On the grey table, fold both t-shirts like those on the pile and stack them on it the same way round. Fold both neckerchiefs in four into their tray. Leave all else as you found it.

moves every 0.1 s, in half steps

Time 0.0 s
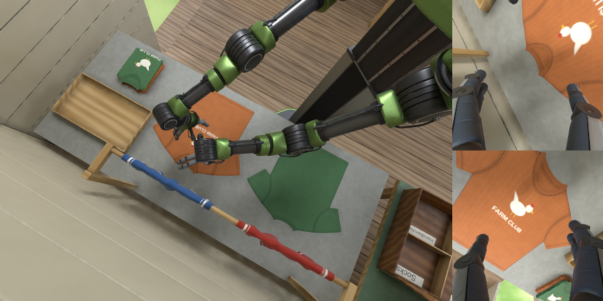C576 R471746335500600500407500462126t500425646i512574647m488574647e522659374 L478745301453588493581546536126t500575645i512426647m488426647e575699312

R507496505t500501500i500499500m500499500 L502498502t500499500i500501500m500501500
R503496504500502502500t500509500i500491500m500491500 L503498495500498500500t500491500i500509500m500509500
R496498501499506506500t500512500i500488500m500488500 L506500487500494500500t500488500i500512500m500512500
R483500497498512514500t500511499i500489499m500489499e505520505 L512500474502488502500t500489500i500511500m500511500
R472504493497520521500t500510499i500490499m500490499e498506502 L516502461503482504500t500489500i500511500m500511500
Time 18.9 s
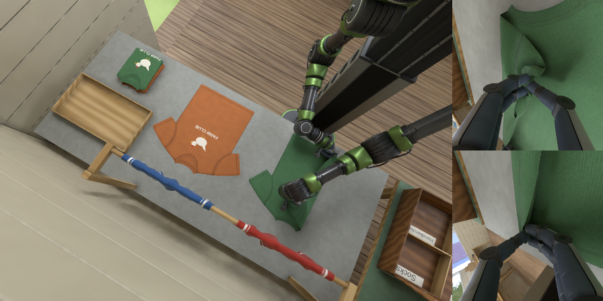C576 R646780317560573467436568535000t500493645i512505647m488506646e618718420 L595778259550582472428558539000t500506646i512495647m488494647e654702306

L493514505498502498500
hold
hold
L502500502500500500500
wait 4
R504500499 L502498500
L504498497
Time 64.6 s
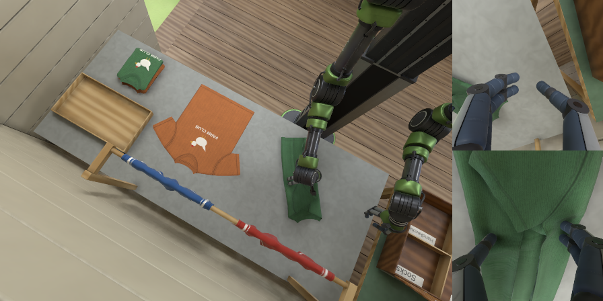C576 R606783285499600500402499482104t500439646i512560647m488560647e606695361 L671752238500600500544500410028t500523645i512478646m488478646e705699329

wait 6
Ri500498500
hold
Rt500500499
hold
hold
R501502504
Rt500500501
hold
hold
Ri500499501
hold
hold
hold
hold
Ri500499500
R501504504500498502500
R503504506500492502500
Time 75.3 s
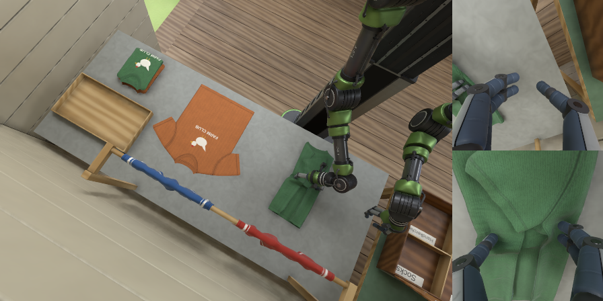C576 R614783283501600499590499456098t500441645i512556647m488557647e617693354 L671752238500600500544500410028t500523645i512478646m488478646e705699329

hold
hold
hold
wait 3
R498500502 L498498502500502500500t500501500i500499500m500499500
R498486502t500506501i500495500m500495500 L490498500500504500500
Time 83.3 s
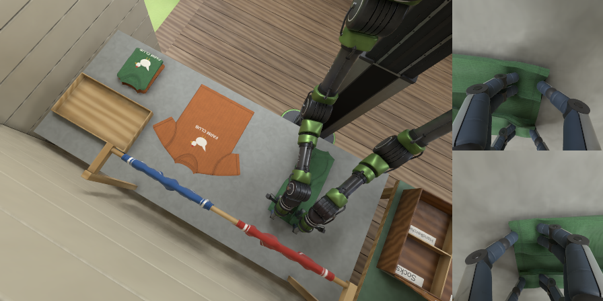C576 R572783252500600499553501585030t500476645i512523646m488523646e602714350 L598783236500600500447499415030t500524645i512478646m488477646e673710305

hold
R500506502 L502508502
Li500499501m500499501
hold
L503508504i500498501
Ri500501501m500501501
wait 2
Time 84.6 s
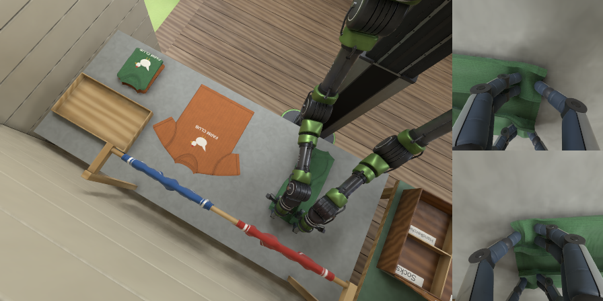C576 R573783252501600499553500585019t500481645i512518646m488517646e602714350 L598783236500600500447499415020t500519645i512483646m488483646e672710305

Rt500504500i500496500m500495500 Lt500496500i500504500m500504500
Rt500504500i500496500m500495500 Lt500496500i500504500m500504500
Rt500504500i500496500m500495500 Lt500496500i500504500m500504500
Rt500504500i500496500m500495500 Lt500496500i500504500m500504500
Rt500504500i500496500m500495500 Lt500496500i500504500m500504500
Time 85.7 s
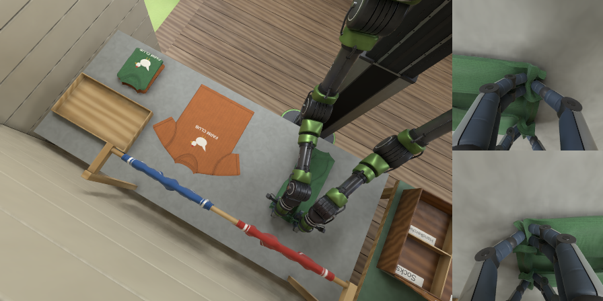C576 R573782252501600499553500585005t500486646i512509647m488508648e602714350 L598783236500600500447499415006t500515646i512491648m488492647e672710305

Ri500493499 Lm500507499
Ri500496499 Li500503499m500505499
Rt500508497i500494497m500493497 Lt500489495i500511496m500509495
R500506502t500517492i500487493m500486494 Lt500480490i500517492m500516491
Rt500525486i500481489m500480489 Lt500476487i500520490m500519489
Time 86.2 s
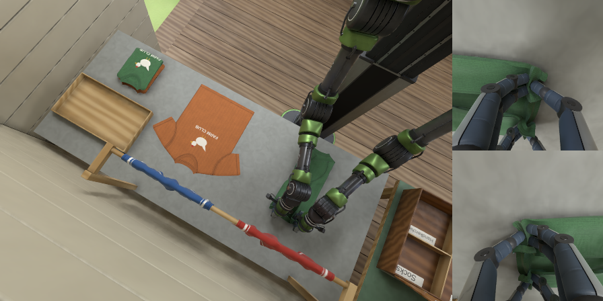C576 R573783252501600499553500585002t500487645i512506647m488507646e602714350 L598783236500600500447500415001t500513644i512494646m488495646e673710305

Ri500481490m500480490
hold
hold
L502506502
hold
R500506502
hold
hold
L502508502
hold
L502506502
hold
hold
hold
R500504502
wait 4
R503496506 L505500503
R506488509498500500500 L507490507
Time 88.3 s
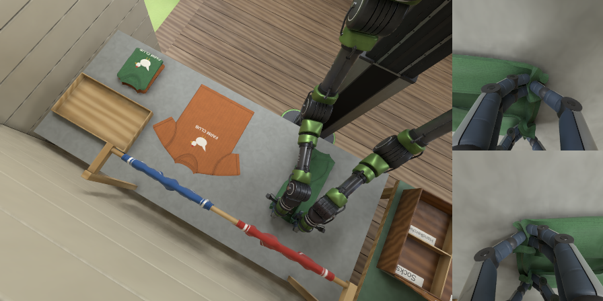C576 R573783252501600499553500585001t500488644i512506646m488506646e602714350 L598783236500600500447500415000t500512644i512495646m488496646e673710305

R508474513 L510476510498502500500
R513460518496500503500 L513460516496502501500
R516446522 L516446522494502503500
R519440527495500505500 L521440527494500503500
R521440529495500505500 L523438529494500503500
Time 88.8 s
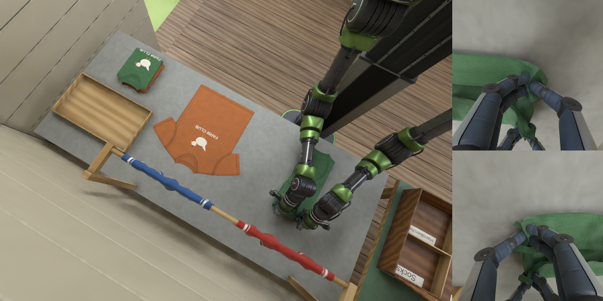C576 R575774255499600497553503585000t500489644i512506646m488506646e604716355 L600775239498600497446497416000t500512644i512496645m488496646e677714309

R521442531495500505500 L523442530494500503500
R524444532495500505500 L524442532494500503500
R524444536495500505500 L524444536493500505500
R527444540493500505500 L527446540493500505500
R530446544493500505500 L530446544493500505500
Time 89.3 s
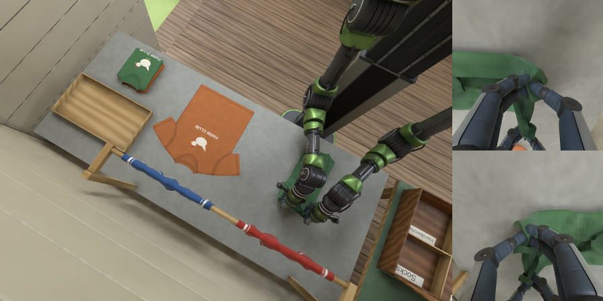C576 R579764261496600493553508584000t500489644i512506646m488506646e607719364 L605764245496600493446492416000t500512644i512496645m488496646e684717316

R532448545493500505500 L532448545493500505500
R532452547493500505500 L532452545493500505500
R535458549493500505500 L534458547493500505500
R535464549491500506500 L535464549491500506500
R535468551491500506500 L537468550491500506500
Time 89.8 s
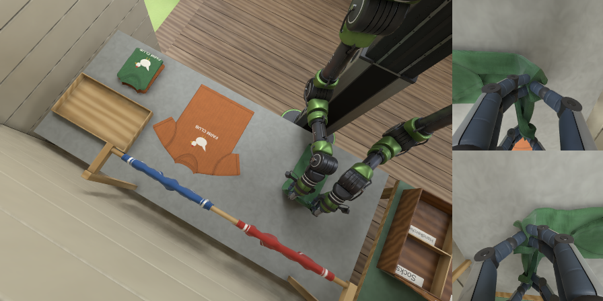C576 R585755270492599487553515584000t500489644i512506646m488506646e610721374 L611756254492599488447485417000t500512644i512496645m488496646e693720323

R538472554491500506500 L537470552491500506500
R538474556491500506500 L538474554491500506500
R540478558493500505500 L540476556493500505500
R540480558493500505500 L542480558493500505500
R543484560493500505500 L542484558493500505500
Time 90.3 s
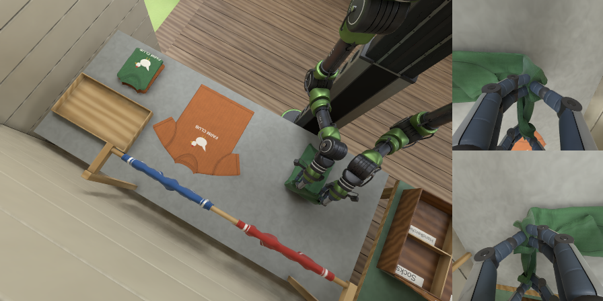C576 R593751280488598482552522583000t500489644i512505646m488506646e612722387 L618751264488598482447478418000t500512644i512496645m488496646e704722332

R541488560491502506500 L542490558491500506500
R541494560489502506500 L540494558491500506500
R540500558489502506500 L540500558489500506500
R540506558489500508500 L541506560489502506500
R541512560489500508500 L543512560487502506500
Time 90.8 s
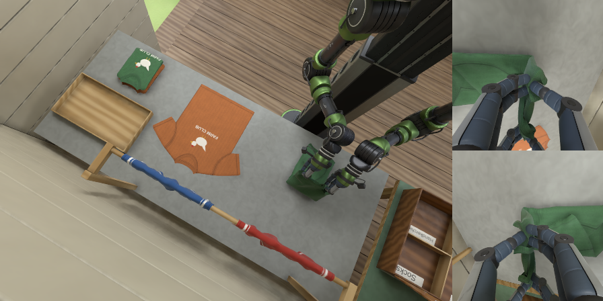C576 R600750291484596475551529581000t500489644i512505646m488506646e610721402 L625751275484596475448471420000t500512644i512496645m488496646e717722339

R541518560487502508500 L542516558487502508500
R541522560487502508500 L540520558487502508500
R540524558487502506500 L540524558487502508500
R538526556487500506500 L538526556487502508500
R536528555487500506500 L538528554487502508500
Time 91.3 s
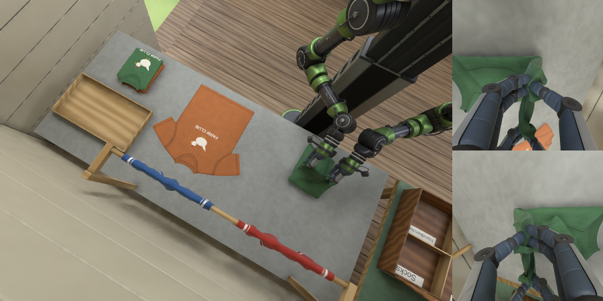C576 R608755302479592467551539577000t500489644i512505646m488506646e604718415 L633755286479592467449461423000t500512644i512496645m488496646e734718343

R535530553489500508500 L535532553489500508500
R533534551489500508500 L533534551489500508500
R533538549489500508500 L533538549489500508500
R530542548487500508500 L532542547489500508500
R528542544487500508500 L530544544489500508500
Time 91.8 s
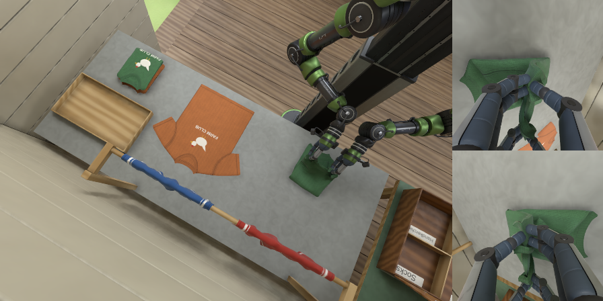C576 R614761312474588460548547574000t500489644i512505646m488506646e593715420 L639762295474588461451453426000t500512644i512496645m488496646e747714339

R525540540489500506500 L527542540489500508500
R520534533491500506500 L522536533491500506500
R516528524 L517528526
R509518515496500503500 L511518514496500503500
hold
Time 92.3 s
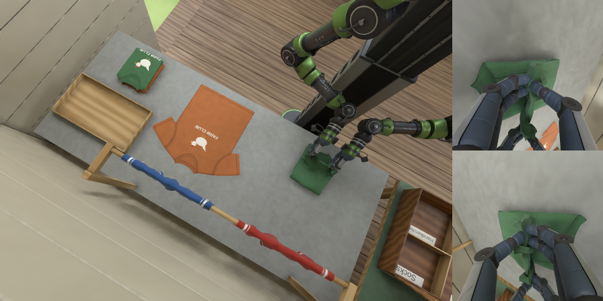C576 R617767317471585456547553571000t500489644i512505646m488506646e585714418 L642768300471585456453448429000t500512644i512496645m488496646e751712331

R503504504 L503504504
hold
hold
R500500502
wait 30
R503504504498500500500 L503502504498500500500
R505510507 L503506508496500501500
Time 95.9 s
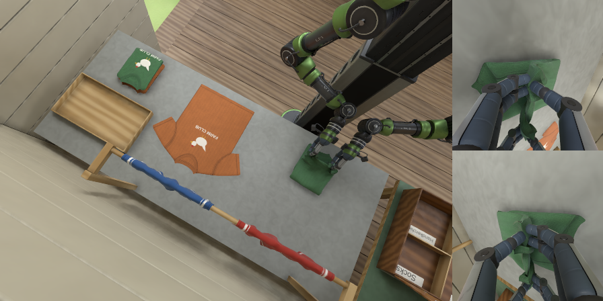C576 R617768317471585456547553571000t500489644i512505646m488506646e585714417 L643768300471585456453447429000t500512644i512496645m488496646e751712331

R508516511496500503500 L506514511494500503500
R510522512495500505500 L509520515494500503500
R513528514495500505500 L511526516495500505500
R511532516495500505500 L509530517495500505500
R511532514 L509532515
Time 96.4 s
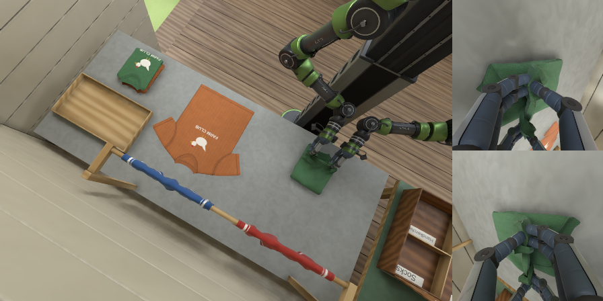C576 R619772319469583453545556569000t500489644i512505646m488506646e583714414 L644772303469583453454444431000t500512644i512496645m488496646e751712327

R509532515 L506530513496500503500
R506528511 L506526511
R504522510 L506522509
R503514506
hold
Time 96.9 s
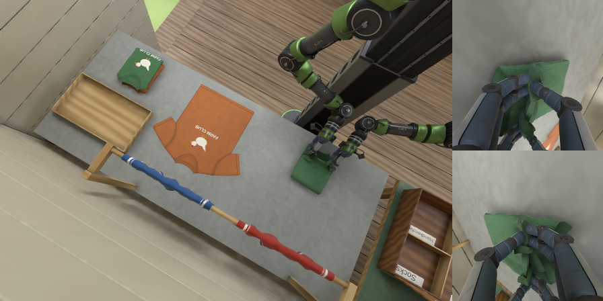C576 R620777321469582452545557569000t500489644i512505646m488506646e582714412 L645777305468582452455442432000t500512644i512496645m488496646e749712324

hold
hold
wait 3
R500498500t500521489i500484491m500484491 L500498500502500498500t500480490i500515492m500516491
R500496500502502498500t500509495i500496496m500496496 L500498502504500497500t500492496i500502497m500503497
R500494500t500493500i500512500m500511500 L500496502506500497500t500506500i500487500m500487500
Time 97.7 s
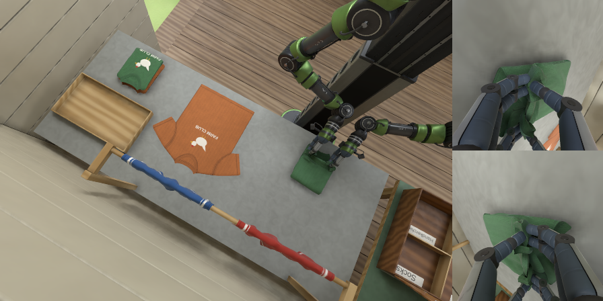C576 R620777321469583453545556569001t500489643i512507646m488507646e582714412 L645777305469583453454444431000t500512643i512494645m488494646e749712324

R500494500504502497500t500486502i500518501m500517501 L500496502506500497500t500513502i500481502m500481501
Rt500484502i500518501m500518501 Lt500515503i500480502m500480501
Rt500490502i500511501m500511501 Lt500510502i500489501m500489501
Rt500497500i500504500m500504500 Lt500503500i500496500m500496500
R500498502
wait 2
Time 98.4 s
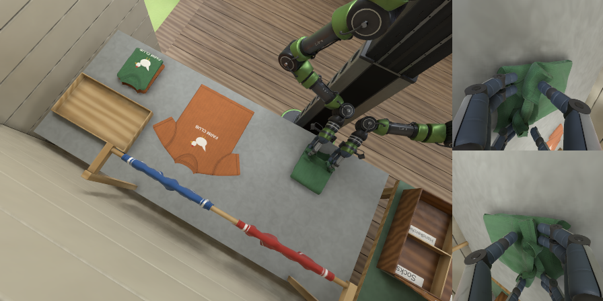C576 R620776321469583454546555569032t500475645i512524646m488524647e582714412 L645777305470584455454446430032t500525645i512475647m488476647e750712325

hold
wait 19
R500498500504500497500 L500498500504500497500
R500496500509498494500 L500496500507500495500
R500494500514498489500 L498494500515500491500
R500494500520498486500 L500492502520498486500
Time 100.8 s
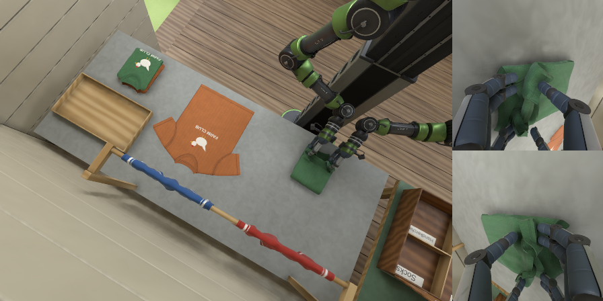C576 R620776321472587458548550572032t500475645i512524646m488524647e583714413 L645776305473587458452450428032t500525645i512475647m488476647e750712326

R502492502524500484500 L500492502524498484500
R502492502527500481500 L501492504527498481500
R503494504529500481500 L501494504529500481500
R503494504531498480500 L503494506529500481500
R503496506531498480500 L503496508531500480500
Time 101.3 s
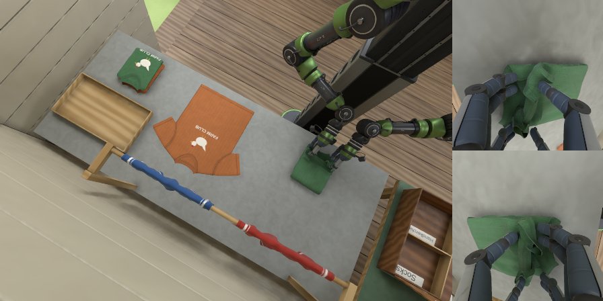C576 R621775322483595475552530580032t500475645i512524646m488524647e588714418 L646775306484595475448470420033t500525645i512475647m488476647e749713334

R506496509531500479500 L504496510531500480500
R508496511531500479500 L506496513531500480500
R511498514529500479500 L509496517531502480500
R514498520526500483500 L514498520526502483500
R517502526520500486500 L516502524520500486500
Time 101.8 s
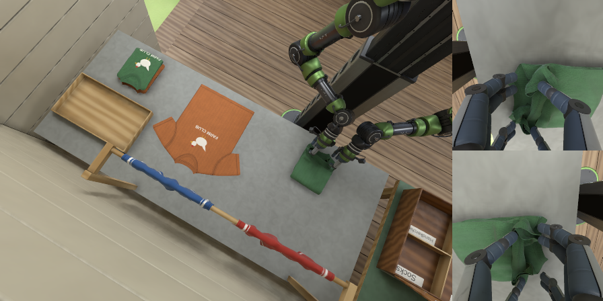C576 R623775325496600494555507584032t500475645i512524646m488524647e595715420 L648775309496600494445493417033t500525645i512475647m488476647e745715339

R519504529515500491500 L519506529515500491500
R522506533509500494500 L522508535509500494500
R525506538 L525506538506500497500
R525504540504500497500 L527504540504500497500
R525502540 L527502538
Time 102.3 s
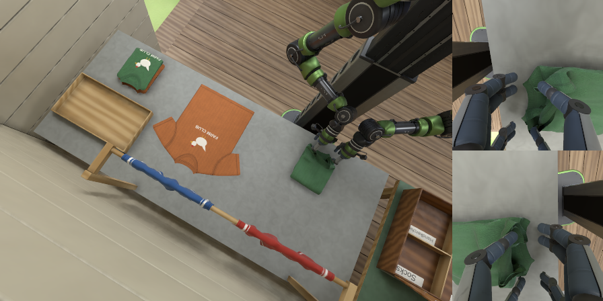C576 R627776332500600500555501584032t500475645i512524646m488524647e592715420 L652776316500600499445499416033t500525645i512475647m488476647e747714337

R525500538 L527500538
R522498533 L522498533
R517494526 L517492526
R511484518 L511484518
R509474515 L509474515
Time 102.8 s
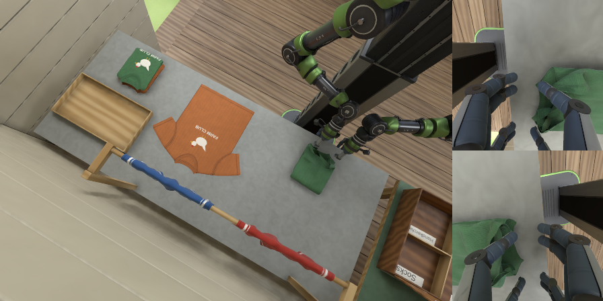C576 R631775337500600500555500584032t500475645i512524646m488524647e586713419 L656775321500600500445500416033t500525645i512475647m488476647e751712333

R506464511 L506464511
R505460507 L503458508
R503460504 L503460504
R502466502 L500466502
R500478502 L500478502
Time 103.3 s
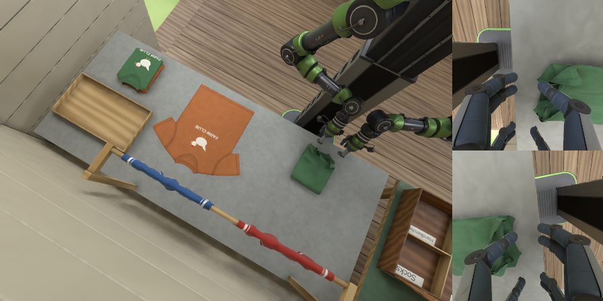C576 R631768339500600500555500584032t500475645i512524646m488524647e585713419 L656768322500600500445500416033t500525645i512475647m488476647e752712331

hold
hold
hold
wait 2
R494494491 L494494491
R486490480498500500500 L486490478498500502500
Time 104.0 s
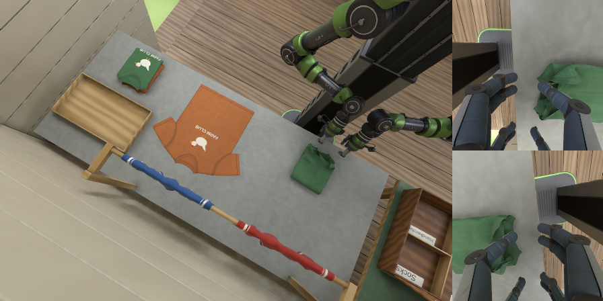C576 R631767339500600500555500584032t500475645i512524646m488524647e585713419 L656767323500600500445500416033t500525645i512475647m488476647e752712331

R477484461496500503500 L475486462496500503500
R467482449494500503500 L467482449494500503500
R459482436493500505500 L459484436492500503500
R451486427493500505500 L453484427493500505500
R448490422493500505500 L450490421493500505500
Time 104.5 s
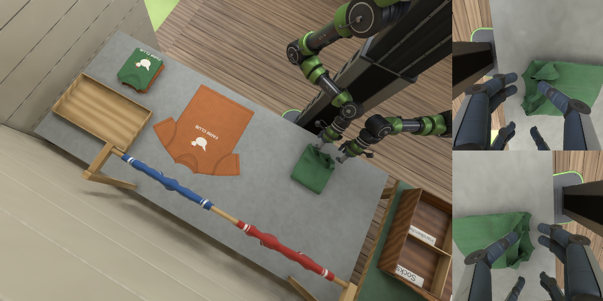C576 R625764329498600497555503584032t500475645i512524646m488524647e593715420 L650764313498600497445497416033t500525645i512475647m488476647e746714338

R446494420491500506500 L447494418493500505500
R443502416491500506500 L445502414491500506500
R440510413489500506500 L442510410489500506500
R443522416489500508500 L443520416489500506500
R449530426489500508500 L448530424489500506500
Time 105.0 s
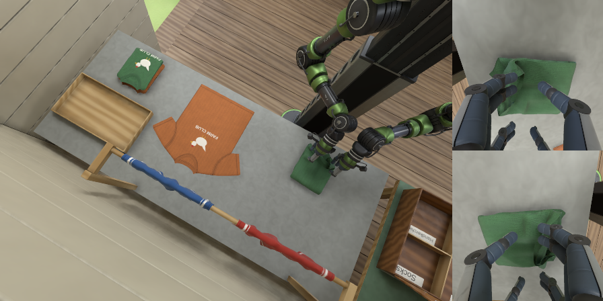C576 R614765312495600492554510583032t500475645i512524646m488524647e604718414 L639765296495600492446490417033t500525645i512475647m488476647e733719343

R460542444 L462542444493500505500
R473550462 L475550462
R484552480 L486554480
R492548491 L492548491
R498534498 L495534497
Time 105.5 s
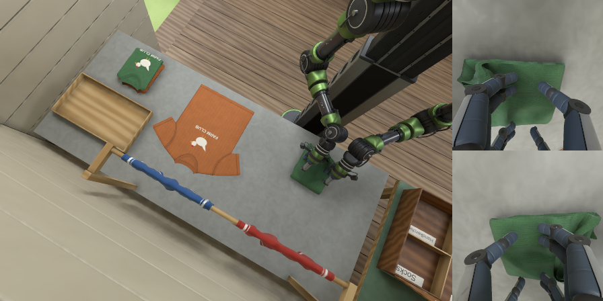C576 R609774304493599489554513583032t500475645i512524646m488524647e608720410 L634774288493599489446487417033t500525645i512475647m488476647e727720342

hold
hold
L502502502
hold
hold
hold
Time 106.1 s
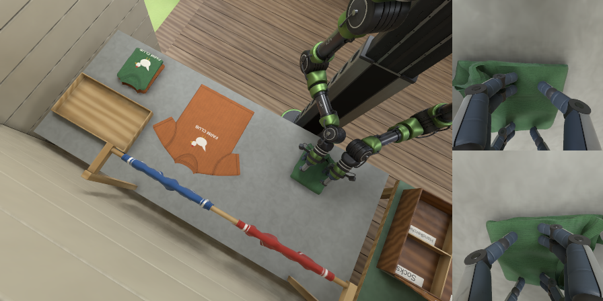C576 R609776304492599489554514583032t500475645i512524646m488524647e608720410 L634776288493599489446487417033t500525645i512475647m488476647e727720342

R503500504 L503500506
R505502507 L506502509498500500500
R509502515 L509502515
R512504520 L512502520
R515504526498500500500 L515502526
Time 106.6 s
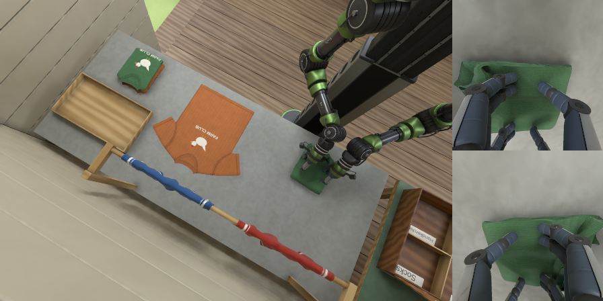C576 R610777306492599489554514583032t500475645i512524646m488524647e607719411 L635777290492599488446486417033t500525645i512475647m488476647e728720342

R517502528 L517502530
R517502530 L520504531
R520502531 L520502531
R520502531 L521502531
R521500531 L521500531
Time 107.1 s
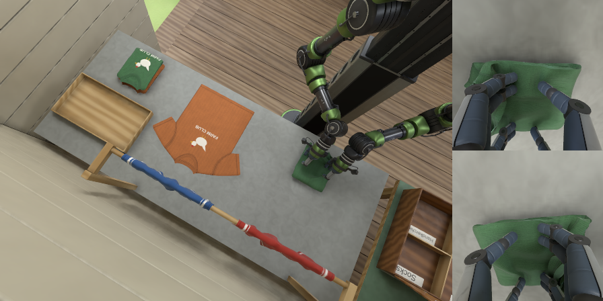C576 R613777312492599488554514583032t500475645i512524646m488524647e604718415 L638777296492599488446486417033t500525645i512475647m488476647e734719342

R519500529 L521500529
R519500527 L519500527
R516500522 L514500524
R513500518 L511500518
hold
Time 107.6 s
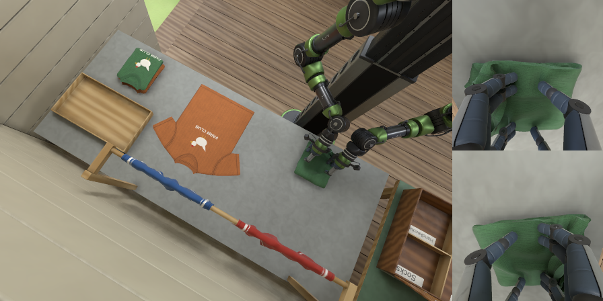C576 R616777316492599488554514583032t500475645i512524646m488524647e600717418 L641777300492599488446486417033t500525645i512475647m488476647e738717342

hold
L503500504
hold
hold
hold
hold
R500500502
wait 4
R500486500502500500500 L500488500
